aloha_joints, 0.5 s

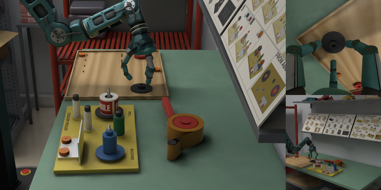R joints -26 24 91 -35 -94 -125, 517 144 58, 0 0 -100, -79 61 0, 67, tips 0 -42 152, 36 21 153, -36 21 152. Torso joints 673. Base. Camera 1012 -1202 688, -31 84 -44, 94 35 1
[-0.455, 0.423, 1.582, -0.615, -1.637, -2.189, 0.45, 0.000, -0.042, 0.152, 0.036, 0.021, 0.153, -0.036, 0.021, 0.152, 0.673, 0.000, 0.000, 0.000]

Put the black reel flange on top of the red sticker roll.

[-0.454, 0.397, 1.505, -0.613, -1.551, -2.131, 0.23, 0.000, -0.029, 0.152, 0.022, 0.013, 0.151, -0.022, 0.013, 0.151, 0.673, 0.000, 0.000, 0.000]
